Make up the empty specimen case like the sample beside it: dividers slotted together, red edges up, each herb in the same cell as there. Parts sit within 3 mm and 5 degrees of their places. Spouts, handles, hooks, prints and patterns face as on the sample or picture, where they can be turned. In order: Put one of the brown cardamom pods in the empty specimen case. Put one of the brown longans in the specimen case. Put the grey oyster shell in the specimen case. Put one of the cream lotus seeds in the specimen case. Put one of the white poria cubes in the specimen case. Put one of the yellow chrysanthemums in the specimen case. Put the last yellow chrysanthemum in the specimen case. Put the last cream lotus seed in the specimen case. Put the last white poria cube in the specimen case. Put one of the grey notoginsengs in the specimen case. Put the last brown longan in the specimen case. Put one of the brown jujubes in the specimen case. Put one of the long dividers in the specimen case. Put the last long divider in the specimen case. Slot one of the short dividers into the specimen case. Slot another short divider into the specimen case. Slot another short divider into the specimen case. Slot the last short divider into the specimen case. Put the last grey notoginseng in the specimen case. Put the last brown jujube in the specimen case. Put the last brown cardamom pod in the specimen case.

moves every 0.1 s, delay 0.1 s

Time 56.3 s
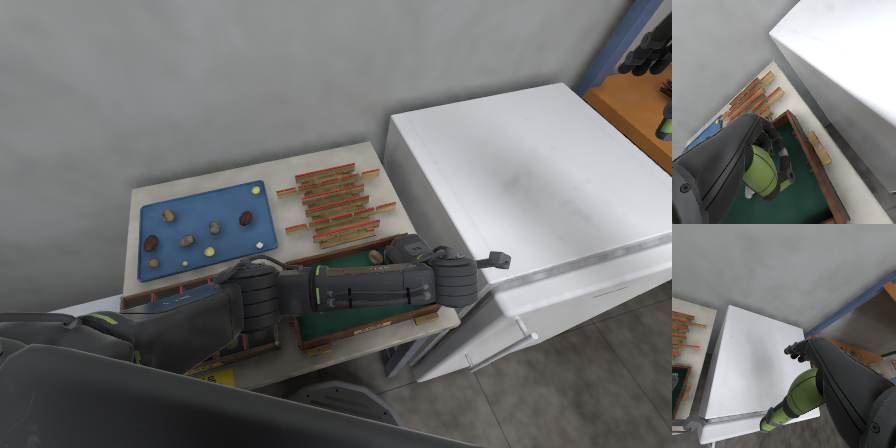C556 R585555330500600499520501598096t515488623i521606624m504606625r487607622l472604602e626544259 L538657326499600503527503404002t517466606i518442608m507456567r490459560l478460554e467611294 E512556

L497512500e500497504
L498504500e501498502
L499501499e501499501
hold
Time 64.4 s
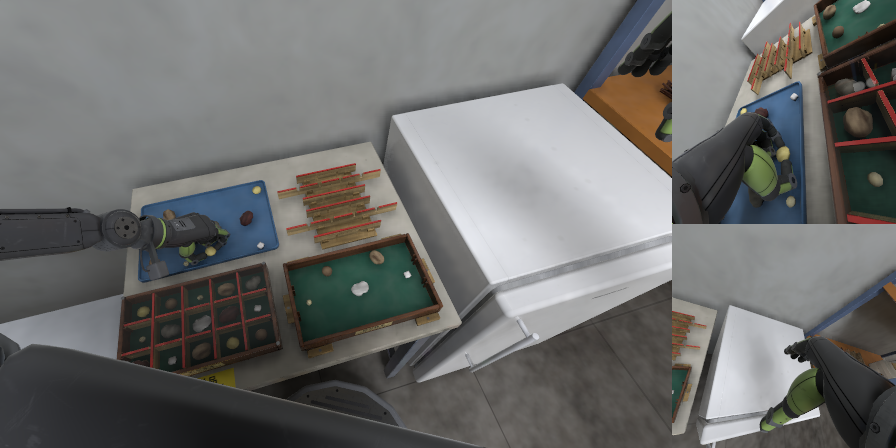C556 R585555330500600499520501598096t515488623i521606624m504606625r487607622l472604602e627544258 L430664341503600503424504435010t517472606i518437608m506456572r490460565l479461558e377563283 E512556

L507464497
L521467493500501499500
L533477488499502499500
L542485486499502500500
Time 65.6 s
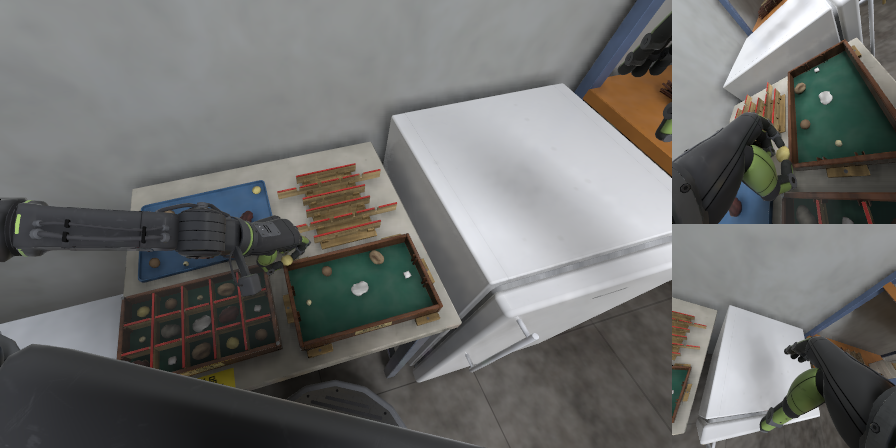C556 R585555330500600499520501598096t515488623i521606624m504606625r487607622l472604602e627544258 L479647326503600502419503442010t517472606i518437608m506456572r490460565l479461558e386570295 E512556

L553499483501502500500
L553499482500503500500
L553499483500503499500e546522522
L552500483500503499500e548521519
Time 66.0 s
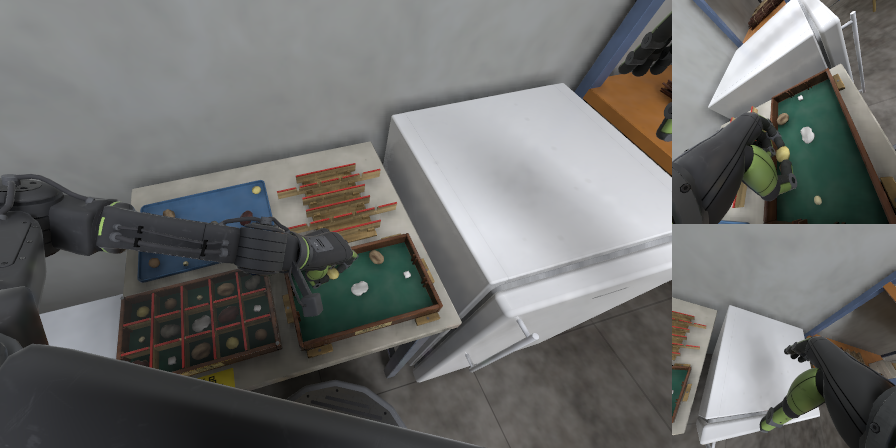C556 R585555330500600499520501598096t515488623i521606624m504606625r487607622l472604602e627544258 L502647318503600502417503445010t517472606i518437608m506456572r490460565l479461558e402581307 E512556

L551502483501503500500e550521515
L549508484e550521509
L544518485500502500500e546521502
L533526488500502500500e534521496
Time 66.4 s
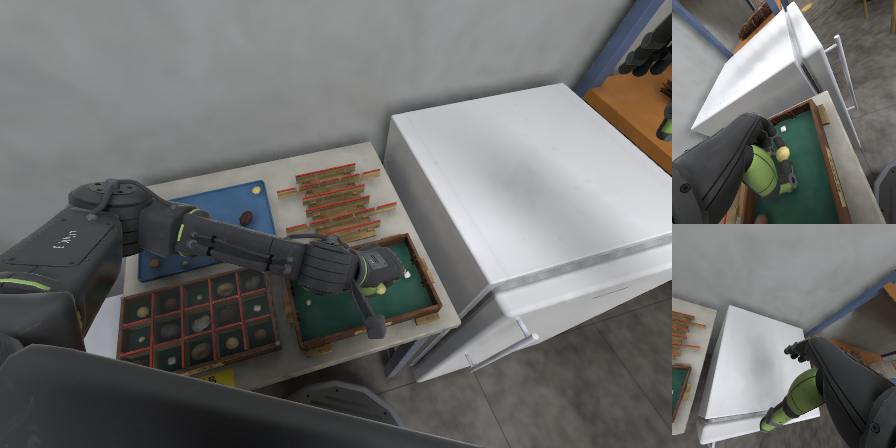C556 R585555330500600499520501598096t515488623i521606624m504606625r487607622l472604602e626544258 L524650311503600502415504448010t517472606i518437608m506456572r490460565l479461558e423591313 E512556

L515530494e517518492
L502526498501501499500e504512492
L497518499
L498508500
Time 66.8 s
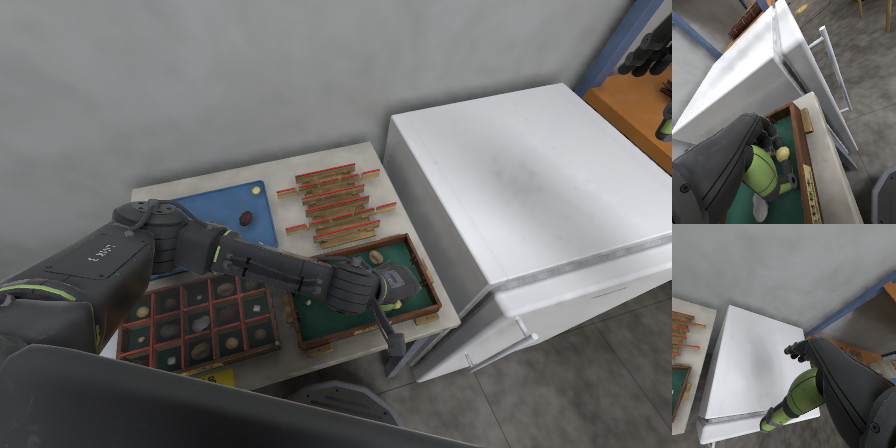C556 R585555330500600499520501598096t515488623i521606624m504606625r487607622l472604602e626544258 L530662309503600502414504449010t517472606i518437608m506456572r490460565l479461558e433598311 E512556

L499503500
hold
L499499499
hold
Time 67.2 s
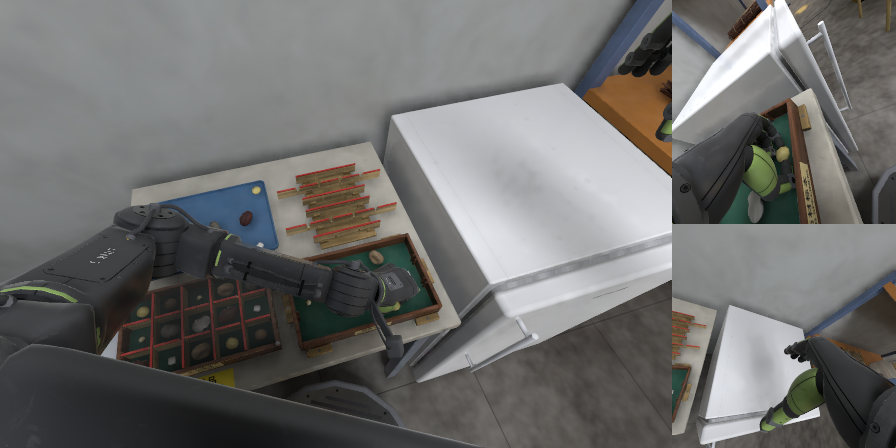C556 R585555330500600499520501598096t515488623i521606624m504606625r487607622l472604602e626544258 L530664309503600502414504449010t517472606i518437608m506456572r490460565l479461558e433599310 E512556

hold
hold
L497499500
hold
hold
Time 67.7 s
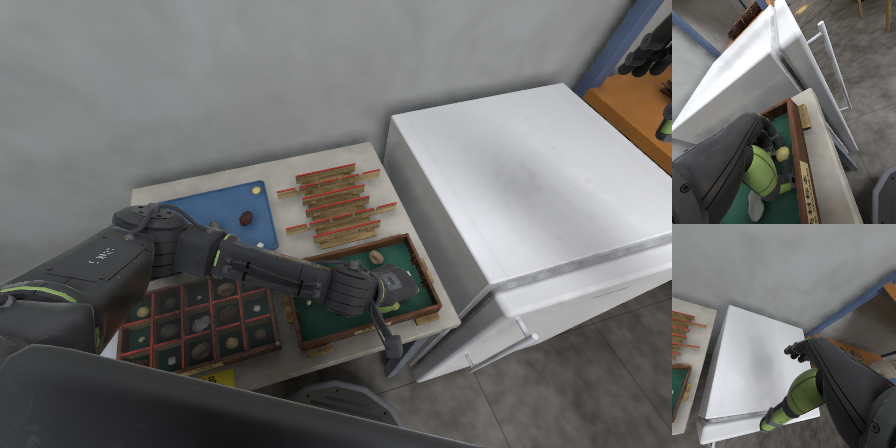C556 R585555330500600499520501598096t515488623i521606624m504606625r487607622l472604602e626544258 L530663309503600502414504449010t517472606i518437608m506456572r490460565l479461558e432599310 E512556

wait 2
Li500501500
Lt500502500i500498500
Lt500505502i500496500
Lt499507502i499492500
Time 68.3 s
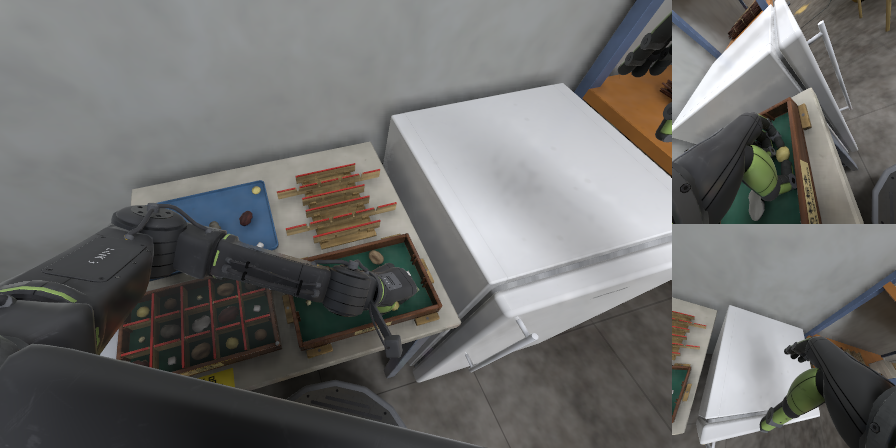C556 R585555330500600499520501598096t515488623i521606624m504606625r487607622l472604602e626544258 L530663309503600502414504449012t517473606i518436608m506456572r490460565l479461558e432599310 E512556

Lt499503500i499494500m500500501r500500501l500500501
hold
Lt500499499m500500502
L499499500
L499498500
L499491500
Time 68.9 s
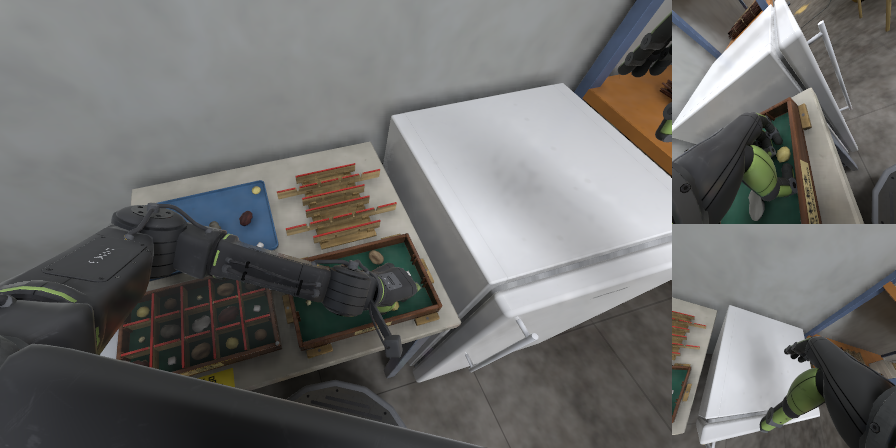C556 R585555330500600499520501598096t515488623i521606624m504606625r487607622l472604602e626544258 L530663309503600502414504449019t517477607i517430608m506456574r490460566l478461559e432599310 E512556

L499478499
L494468504500498500500
L481468516500495500500
L469475528500493500500e470477507
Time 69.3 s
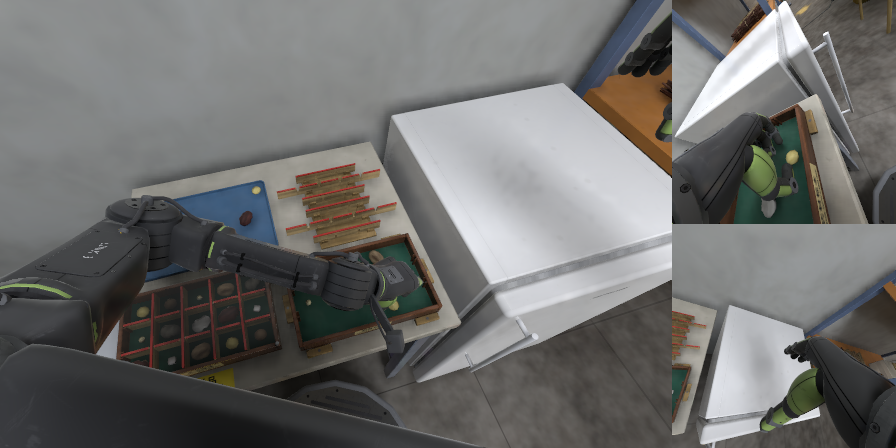C556 R585555330500600499520501598096t515488623i521606624m504606625r487607622l472604602e626544258 L529656310503600503414504448019t517477607i517430608m506456574r490460566l478461559e431596312 E512556

L461485535499492500500e465476503
L459493536499492500500e464480498
L458497537500492500500e466483494
L458499538500492500500e469483493
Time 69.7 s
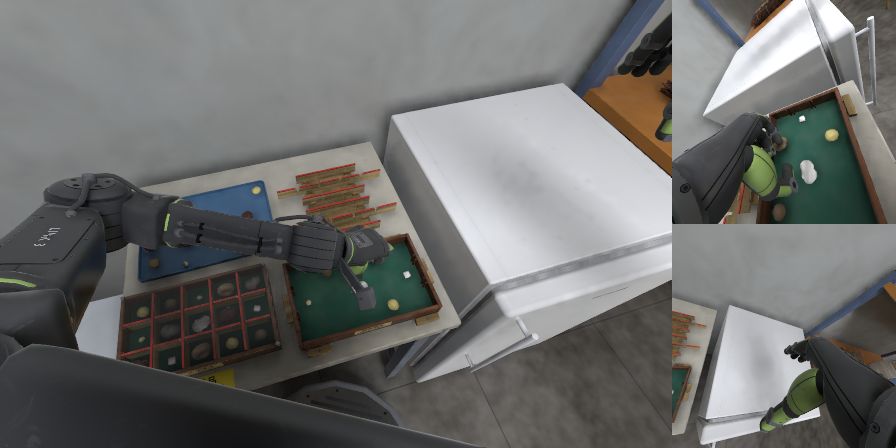C556 R585555330500600499520501598096t515488623i521606624m504606625r487607622l472604602e626544258 L514649324503600502421504439019t517477607i517430608m506456574r490460566l478461559e417587313 E512556

L458499538500492500500e472483492
L458499537500492500500e476484492
L458499538501492500500e478484492
L458500538501492500500
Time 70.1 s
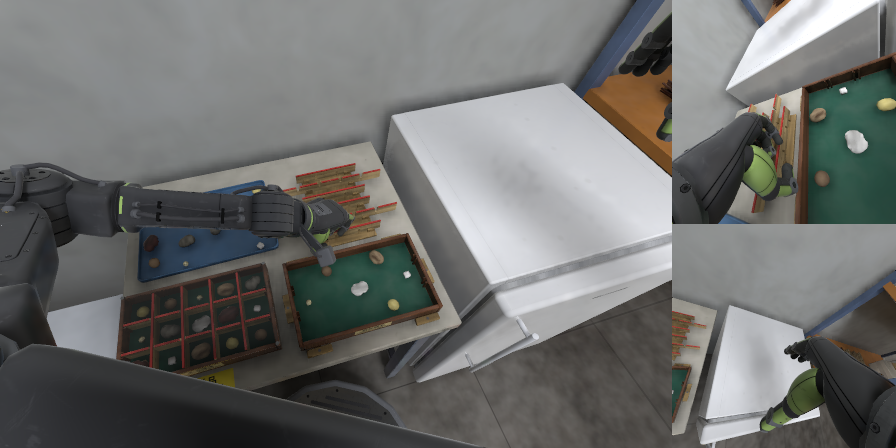C556 R585555330500600499520501598096t515488623i521606624m504606625r487607622l472604602e627544258 L496648341503600502429504430019t517477607i517430608m506456574r490460566l478461559e404579309 E512556

L458499538500492500500
L459499537500492500500
L458499537500492500500
L458500537500492500500
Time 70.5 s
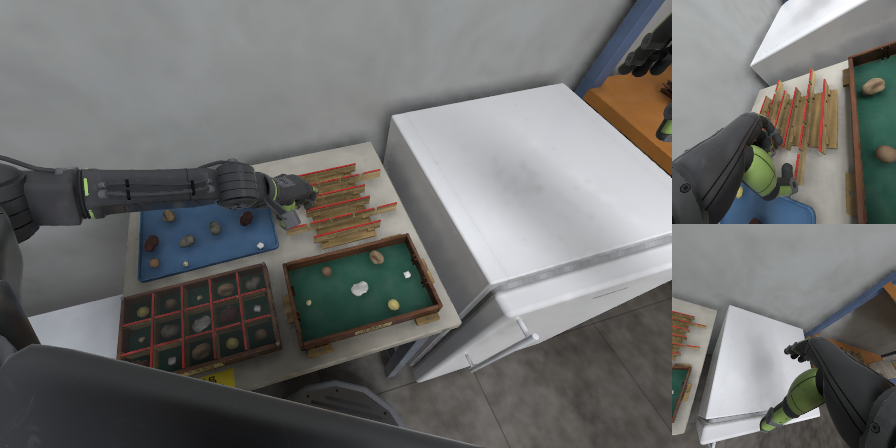C556 R585555330500600499520501598096t515488623i521606624m504606625r487607622l472604602e627544258 L478649358502600503438504422019t517477607i517430608m506456574r490460566l478461559e397574306 E512556

L459502537501491500500e497491501
L459504537501491501500
L459507537500492501500
L463511534500493500500
